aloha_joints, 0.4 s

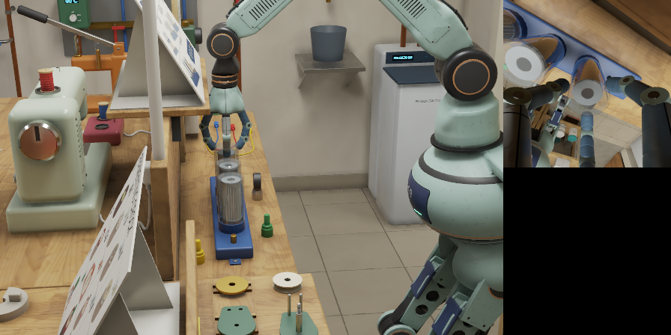R joints 7 30 95 1 48 84, 517 -62 131, 1 0 -100, -3 -100 0, 52, tips 0 -33 146, 30 17 146, -30 17 146. Torso joints 291. Base. Camera 603 1614 747, -8 -92 -37, -100 9 -2
[0.118, 0.531, 1.651, 0.020, 0.834, 1.474, 0.37, 0.000, -0.033, 0.146, 0.030, 0.017, 0.146, -0.030, 0.017, 0.146, 0.291, 0.000, 0.000, 0.000]

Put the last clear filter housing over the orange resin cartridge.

[0.119, 0.529, 1.657, 0.021, 0.827, 2.370, 0.26, 0.000, -0.015, 0.139, 0.005, 0.006, 0.135, -0.006, 0.004, 0.135, 0.291, 0.000, 0.000, 0.000]
